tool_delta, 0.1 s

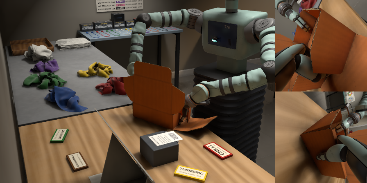R 15 656 1473, -25 91 -34, 78 -2 -63, 5, tips 12 45 103, 18 62 105, 4 61 104. L 172 671 1301, -25 93 -25, 75 3 -66, 0, tips 12 -22 104, 17 -32 101, 4 -31 101. Base. Camera 686, -1 37 93, 100 2 0

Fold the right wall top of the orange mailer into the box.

R502502506500500500495t500514493i500501500m500497499 L501500504501500500500t505466485i497518486m502512490 B500500500
